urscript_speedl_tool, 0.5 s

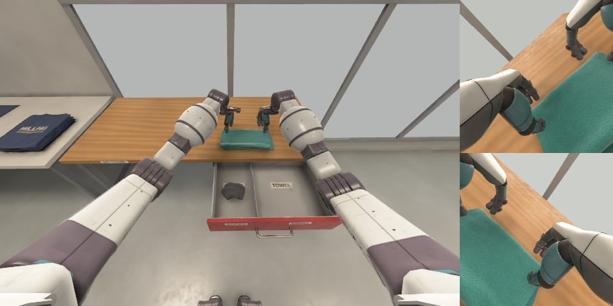R 201 597 740, 2 100 -7, -21 8 97, 50, tips 21 23 153, 30 93 155, 6 93 154. L -9 601 743, -2 100 -7, -23 -8 -97, 49, tips 21 -23 153, 30 -93 154, 6 -93 154. Base. Head 0 49. Camera 1500, 0 75 66, 100 0 0

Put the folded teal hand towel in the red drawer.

speedl(in_tool([-0.004, 0.005, 0.033, 0.01, 0.00, 0.01]), a=5) # right
rq_move(148) # right
set_thumb([0.000, 0.000, 0.000]) # right
set_index([0.000, 0.000, 0.000]) # right
set_middle([0.000, 0.000, 0.000]) # right
speedl(in_tool([0.001, 0.002, 0.027, 0.00, 0.02, 0.00]), a=5) # left
rq_move(148) # left
set_thumb([0.000, 0.000, 0.000]) # left
set_index([0.000, 0.000, 0.000]) # left
set_middle([0.000, 0.000, 0.000]) # left
set_base([0.000, 0.000, 0.000])
set_head([0.00, 0.00])
